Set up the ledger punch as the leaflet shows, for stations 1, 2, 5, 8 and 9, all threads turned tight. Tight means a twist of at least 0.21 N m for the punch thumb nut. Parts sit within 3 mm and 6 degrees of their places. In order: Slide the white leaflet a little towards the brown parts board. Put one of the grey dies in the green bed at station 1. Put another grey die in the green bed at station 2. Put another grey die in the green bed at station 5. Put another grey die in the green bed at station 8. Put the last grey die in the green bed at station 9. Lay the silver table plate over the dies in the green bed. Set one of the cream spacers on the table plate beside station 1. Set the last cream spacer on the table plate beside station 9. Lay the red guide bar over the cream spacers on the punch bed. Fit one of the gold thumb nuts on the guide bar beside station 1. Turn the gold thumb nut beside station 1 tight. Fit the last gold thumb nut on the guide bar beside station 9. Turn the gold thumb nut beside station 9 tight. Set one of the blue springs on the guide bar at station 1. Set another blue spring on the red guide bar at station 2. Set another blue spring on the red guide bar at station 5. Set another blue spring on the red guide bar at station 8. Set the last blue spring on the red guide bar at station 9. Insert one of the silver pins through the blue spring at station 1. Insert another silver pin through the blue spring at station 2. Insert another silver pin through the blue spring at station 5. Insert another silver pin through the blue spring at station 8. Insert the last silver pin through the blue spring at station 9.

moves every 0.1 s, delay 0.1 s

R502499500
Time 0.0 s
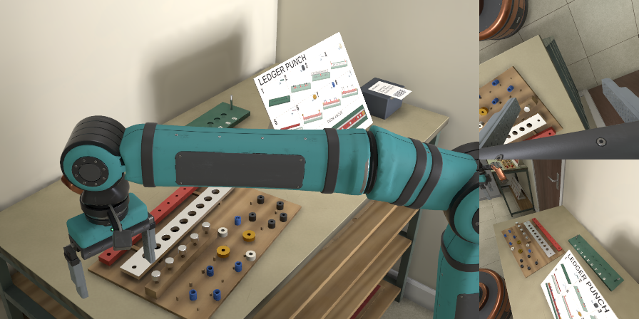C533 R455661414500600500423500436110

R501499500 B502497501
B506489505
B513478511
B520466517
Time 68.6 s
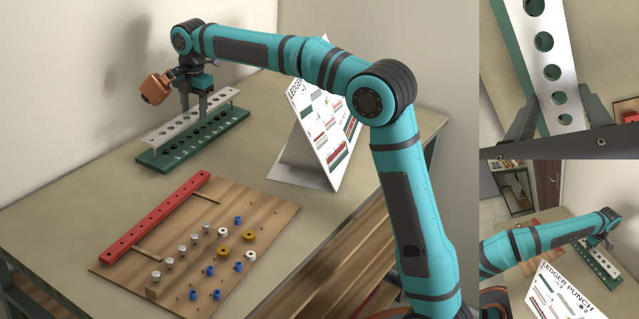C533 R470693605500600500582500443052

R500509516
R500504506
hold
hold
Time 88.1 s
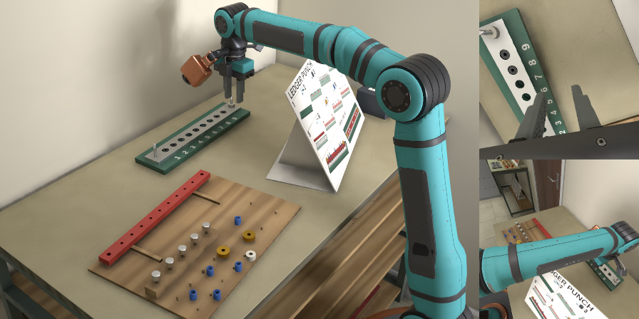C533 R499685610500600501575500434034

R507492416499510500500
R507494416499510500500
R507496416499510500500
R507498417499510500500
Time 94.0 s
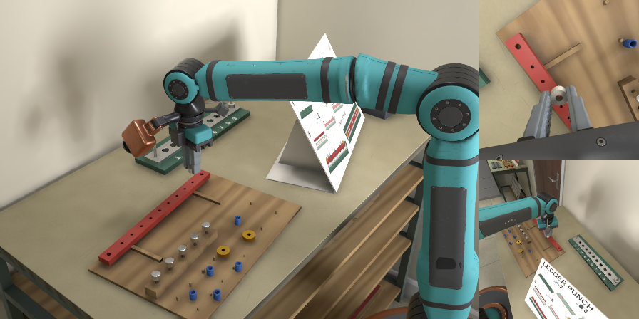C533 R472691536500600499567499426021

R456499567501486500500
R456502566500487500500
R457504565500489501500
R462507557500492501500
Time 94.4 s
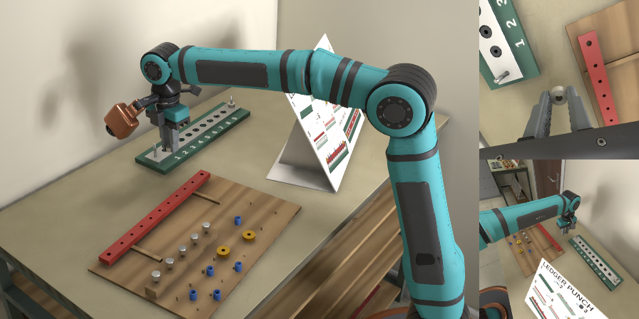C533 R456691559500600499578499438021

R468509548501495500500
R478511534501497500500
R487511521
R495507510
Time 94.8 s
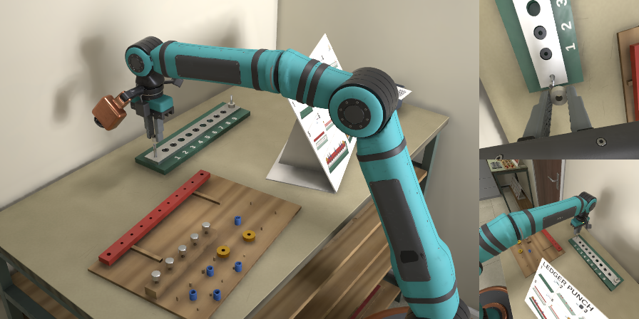C533 R445695575501600499582499443021

hold
R500500501
hold
hold
hold
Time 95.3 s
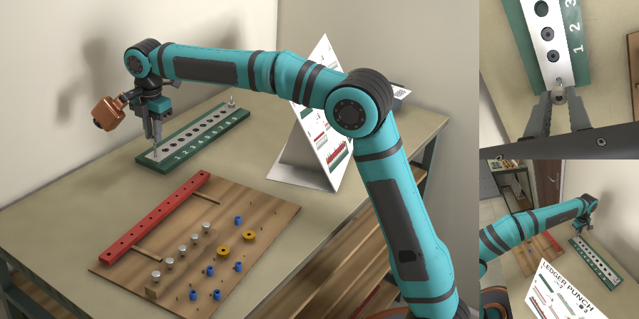C533 R445696576500600500582500443021

hold
R502501500
R502503500
R502505500
R501505499
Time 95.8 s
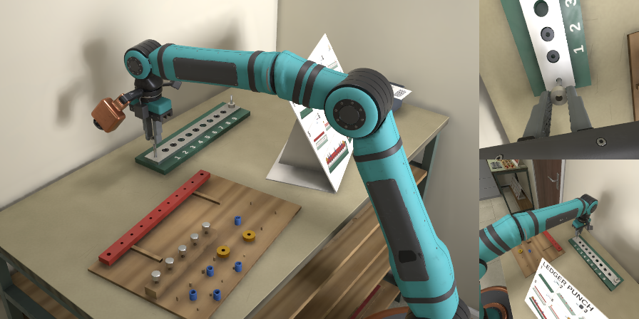C533 R445697576500600500582500443021

R501505499
R501505499
R501505500
R501505500
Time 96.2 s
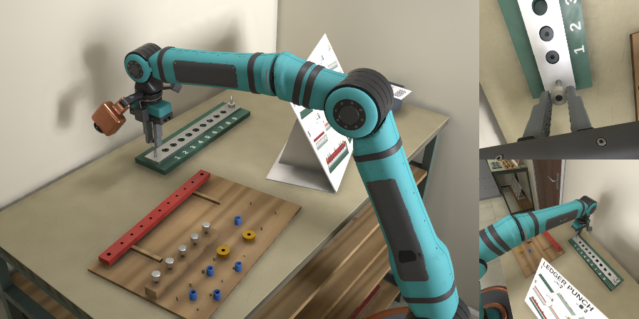C533 R445700576500600500582500443021

R501505500
R501504500
R501504500
R501505500
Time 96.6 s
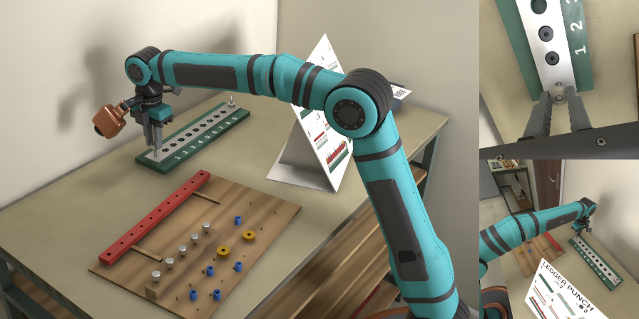C533 R445702576500600500582500443021

R502505500
R502505500
R502505500
R501505500
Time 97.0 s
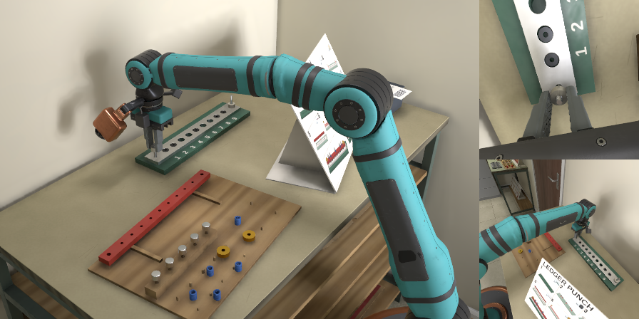C533 R445704576500600500582500443021

R501505500
R501505500
R501505500
R501505500
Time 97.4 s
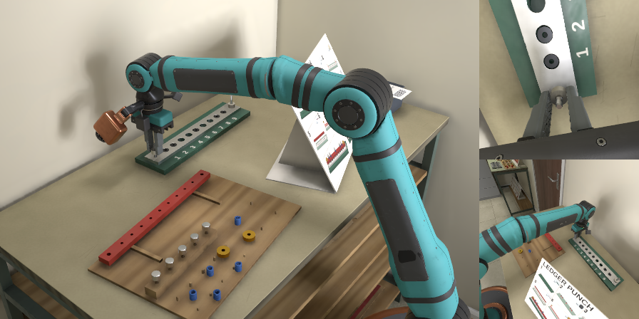C533 R445706576500600500582500443021

R501505500
R501505500
R501504500
R501502500
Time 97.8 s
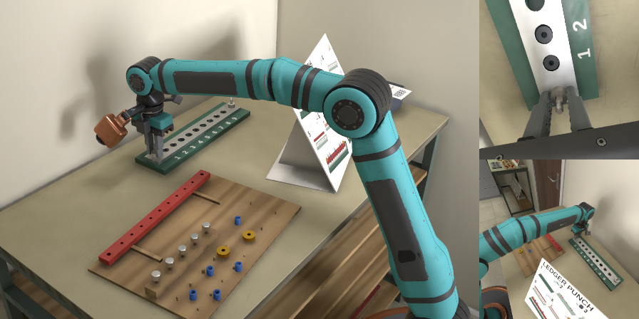C533 R445708576500600500582500443021

hold
hold
R501499500500500500513
hold
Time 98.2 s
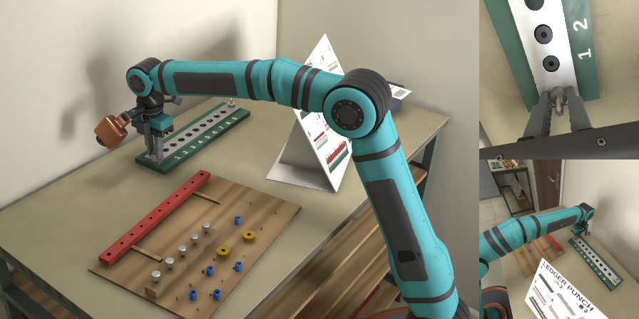C533 R445709576500600500582500443023

hold
hold
R501497499
R501492499
R501484500
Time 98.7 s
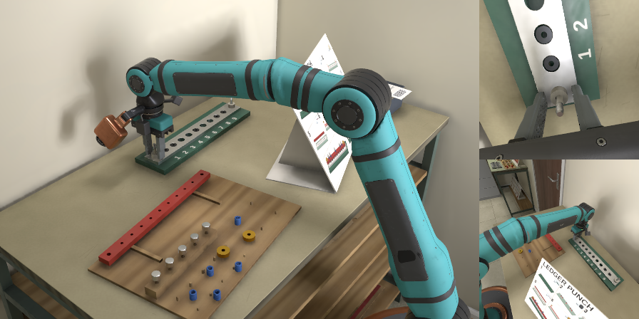C533 R445709576500600500582499443034

R501475500
R502469498
R504467485
R507469469
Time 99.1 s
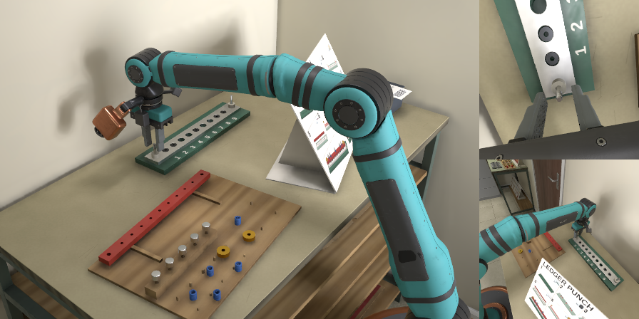C533 R445701576500600500582500443034

R510476446500499500500
R512483430500498500500
R514492420500497500500
R515498417500497500510
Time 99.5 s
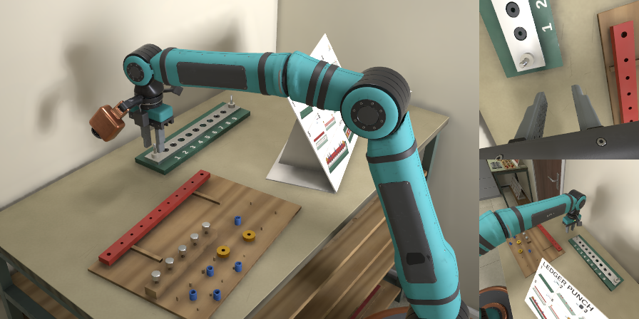C533 R448693558500600500583500444034

R515506417500497500500
R514512420499497501500
R513520430499497501500
R511524444
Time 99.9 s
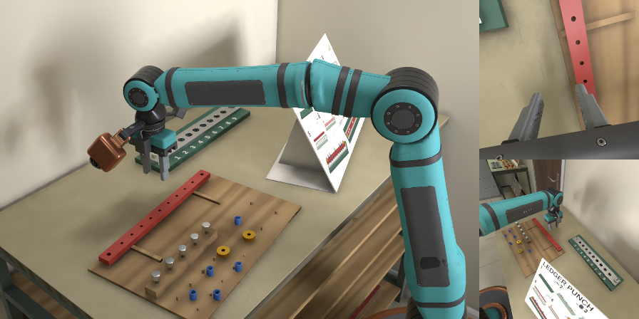C533 R453696529500600501585500447044

R508525463
R504522480
R503513492
R502505498
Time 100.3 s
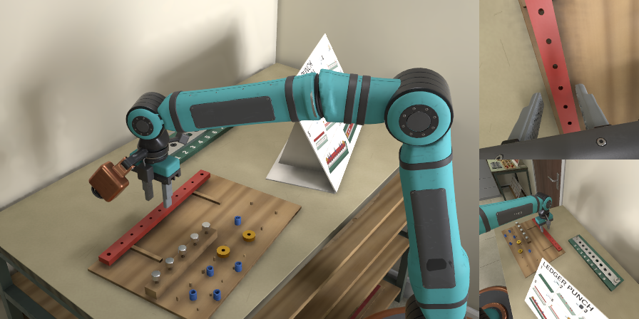C533 R455704517500600500585500448044

hold
hold
hold
R501505500
R501511500
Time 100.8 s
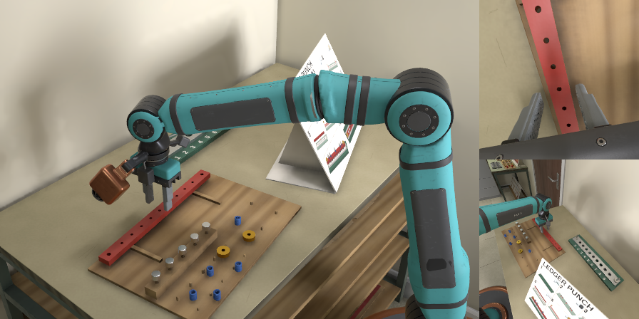C533 R455705516500600500585500448044

R501516500
R501514500
R501510500
R502506500
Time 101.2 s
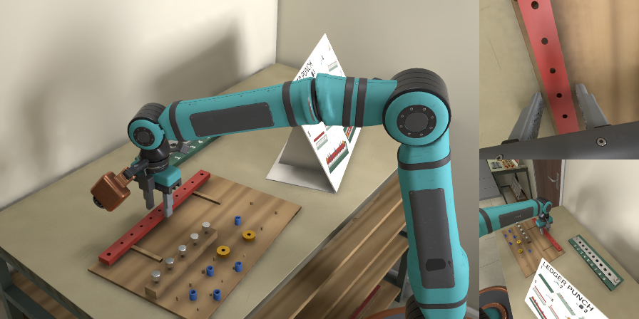C533 R455710516500600500585500448044

R501503500
R501501500
hold
R501499500500500500460
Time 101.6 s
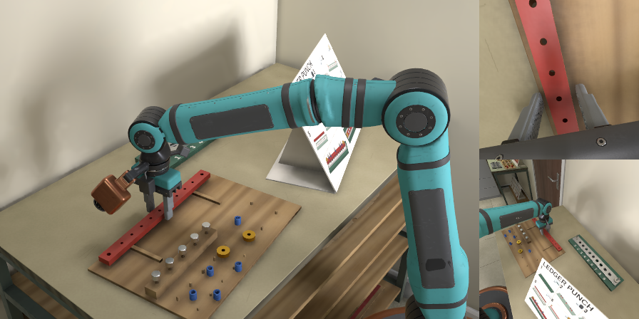C533 R455712516500600500585500448044

R501499500500500500460
R501499500500500500468
hold
R502495500
R502488500
R503476507
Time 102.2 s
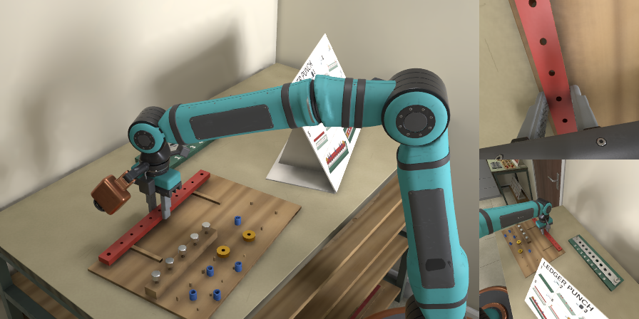C533 R455712516500600500585500448030

R504462518
R506456534
R508459547
R510469557500501500500
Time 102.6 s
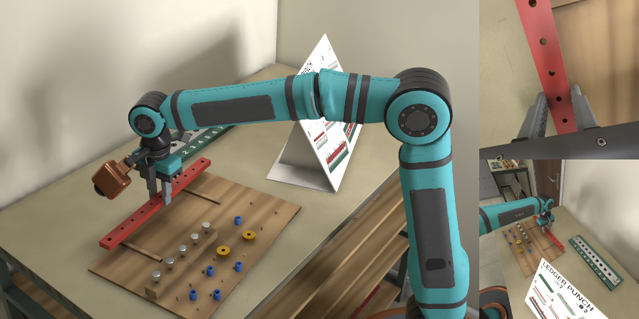C533 R456702521500600500586500448030

R512477562
R512482565501502500500
R512485566501502500500
R512489566
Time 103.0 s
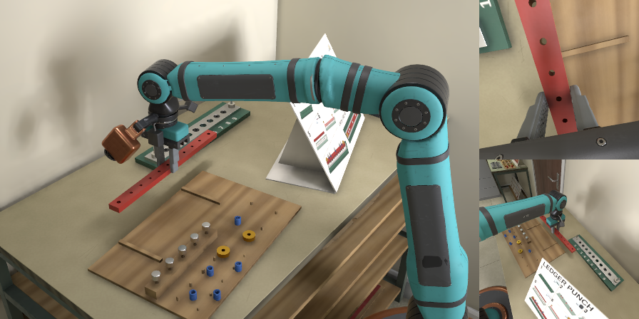C533 R459694542500600499585500447030

R512491566500502499500
R512493566
R512494567501502500500
R512496567501502500500
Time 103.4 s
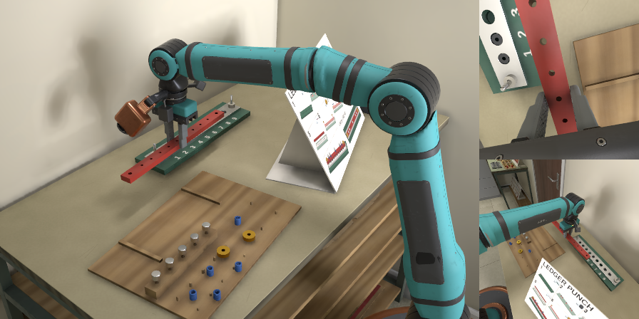C533 R463691564500600499584499446030

R512498567
R512501566501502500500
R511503566
R511505563
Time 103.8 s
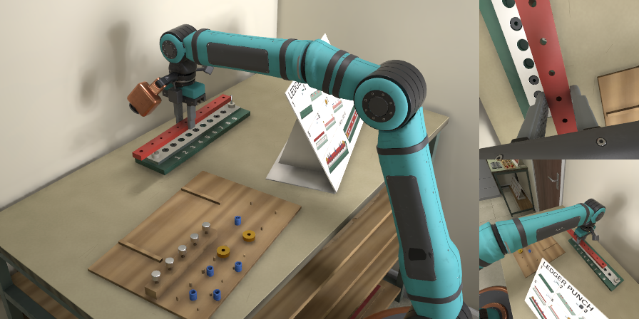C533 R466690588500600499583500444030

R510508558500501500500
R509511547
R506512532
R504509517
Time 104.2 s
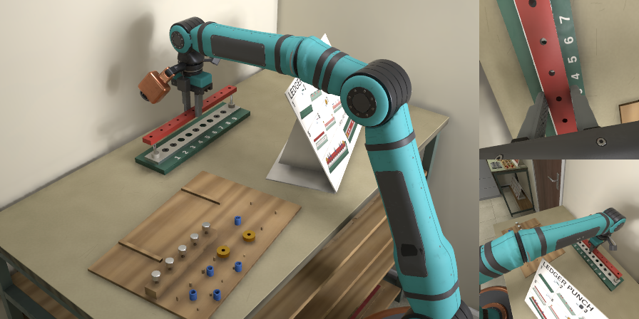C533 R469693608500600499582500443030

R501504506
hold
hold
hold
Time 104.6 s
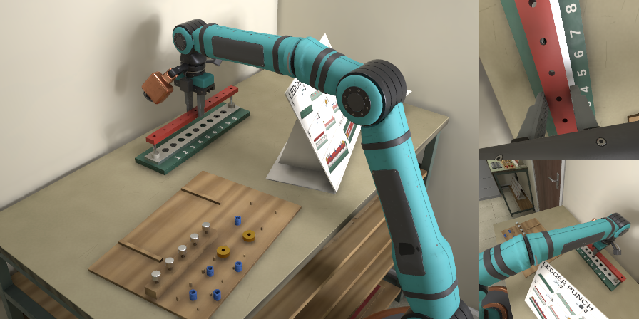C533 R470696613500600499582500443030

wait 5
R500499498
R500501498
R500502498
R501503499
R501503499
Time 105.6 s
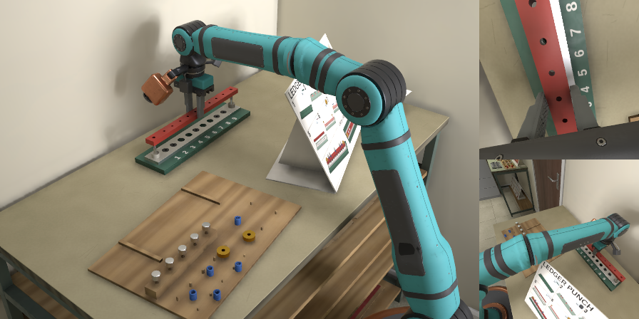C533 R470697613500600500582500443030

R501504499
R501503499
R501503499
R500503499
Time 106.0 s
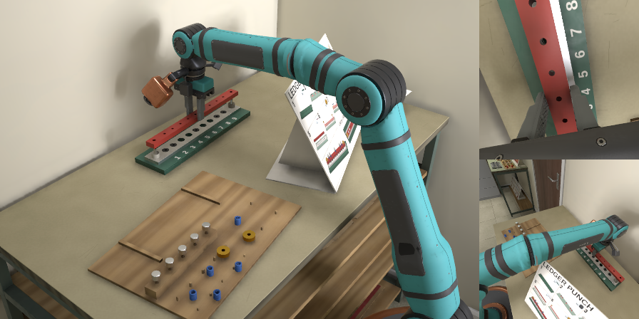C533 R470700613500600499582500443030

R500503499
R500504499
R501504500
R501504500
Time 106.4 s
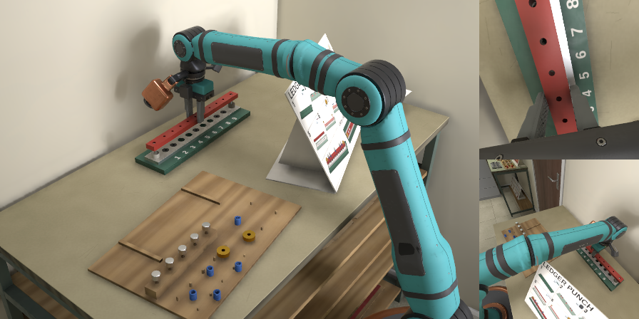C533 R470702612500600499582500443030

R501503499
R501502499
hold
hold
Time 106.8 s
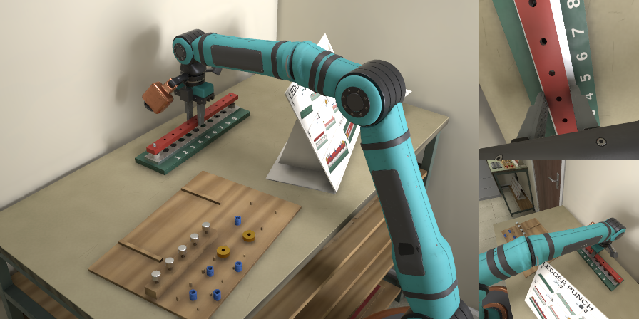C533 R470704612500600500582500443030

hold
hold
R500500499
R500502499
R500503499
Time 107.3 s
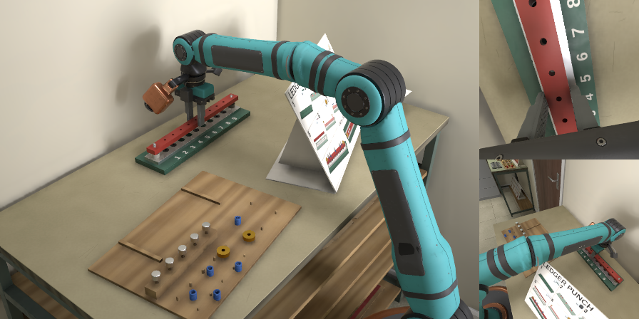C533 R470704613500600499582500443030

R501503499
R501502499
hold
hold
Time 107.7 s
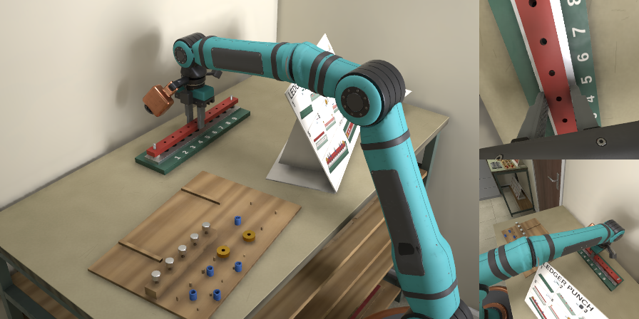C533 R470706612500600499582500443030

R501499500501500499500
hold
hold
hold
R501498499500500500500
hold
hold
hold
R501497499
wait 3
R500499500500500500514
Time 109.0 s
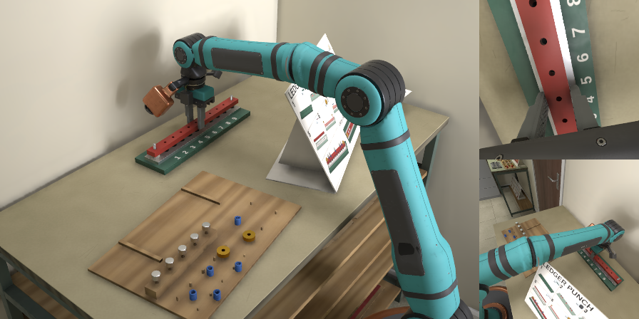C533 R470706612500600499582500443030

hold
hold
R501499499
R501496499
R501488499501500500500
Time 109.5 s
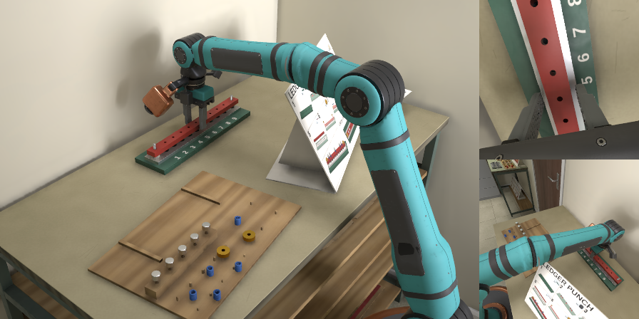C533 R470706613500600499582499443044

R501479497
R505468486501502500500
R510462470500505500500
R516464451500509500500
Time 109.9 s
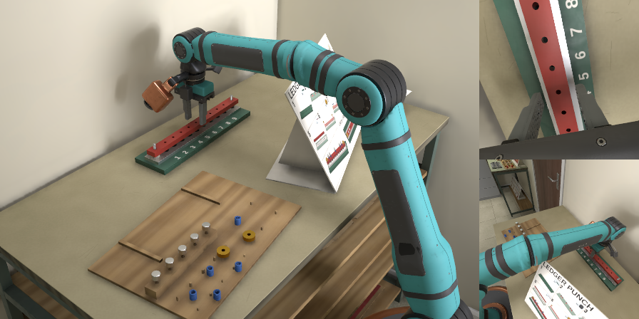C533 R470701612500600500582500442044

R521471437500513500500
R524480429500516500500
R525486426500519500500
R525491425499521500500
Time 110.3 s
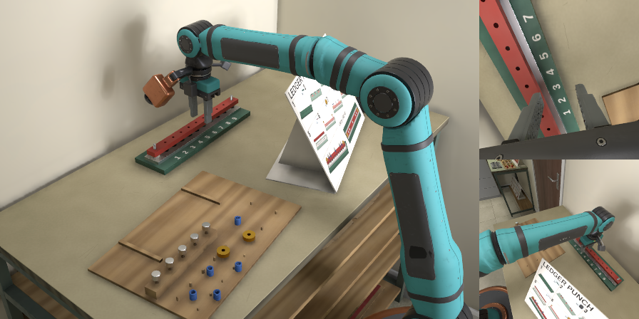C533 R477690593500600500573500432044

R525494424499522500500
R525497424499523500500
R525499424500523500500
R525501425500524500500
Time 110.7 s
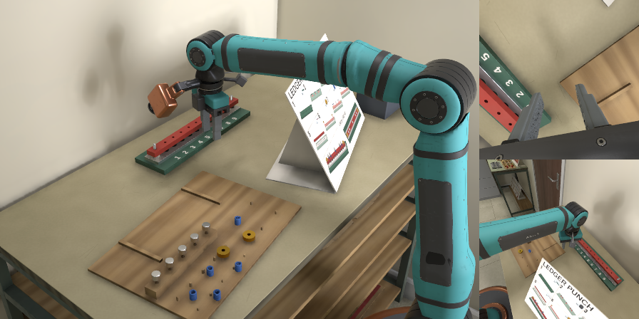C533 R485688567500600500553500415044

R525503425500524501500
R526506425499523501500
R525508425499522501500
R525511426499521500500
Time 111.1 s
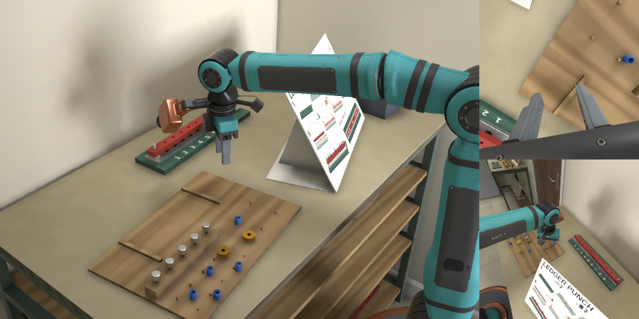C533 R494690541500600501527501404044

R524513427499520500500
R524518428499518500500
R523522432499516500500
R520526442499511500500
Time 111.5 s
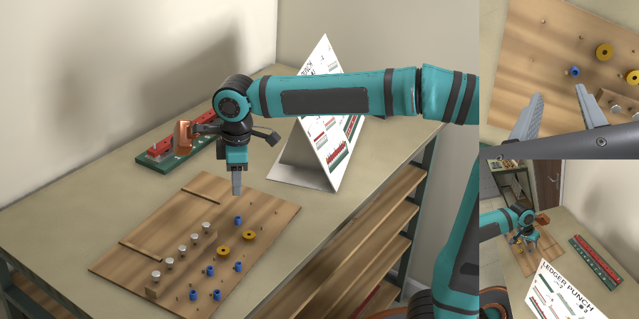C533 R502694515500600500502500400044

R515528456499507500500
R510525473
R505520485
R502511494
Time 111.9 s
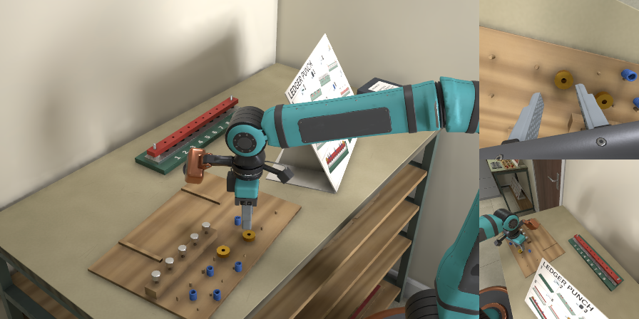C533 R508704498500600500491500400044

R501504498
hold
hold
hold
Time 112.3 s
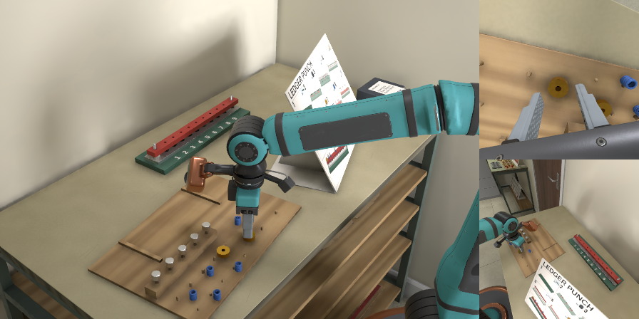C533 R508707497500600500491500400044

hold
hold
hold
R501499501
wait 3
R502506499
R502512499
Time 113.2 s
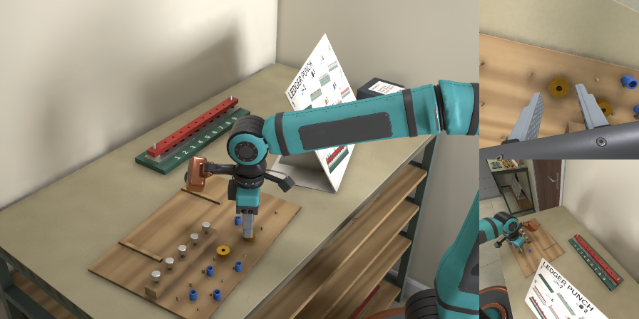C533 R508707497500600500491500400044

R502516499
R501514500
R501510500
R501507500
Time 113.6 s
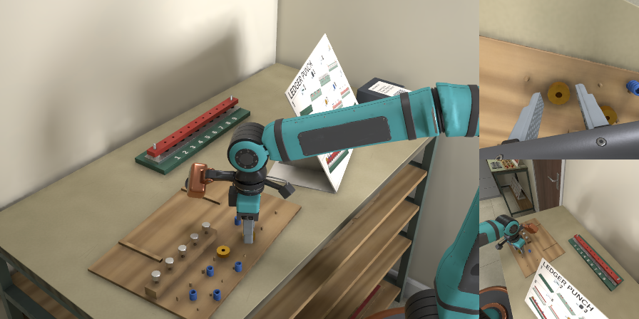C533 R509712497500600500491500400044

R501504500
R500502500500500500460
R501500500500500500460
R501499500500500500468
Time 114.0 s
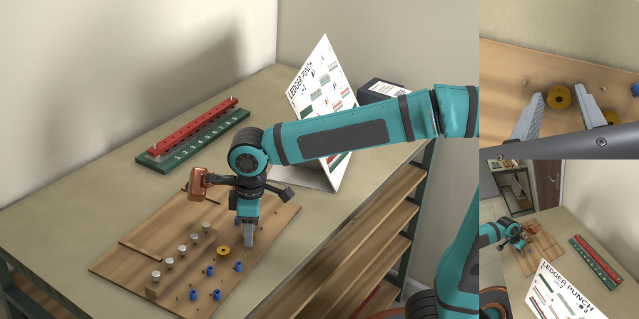C533 R509714497500600500491500400032

R501499500
R501498500
R501492500
R501483502
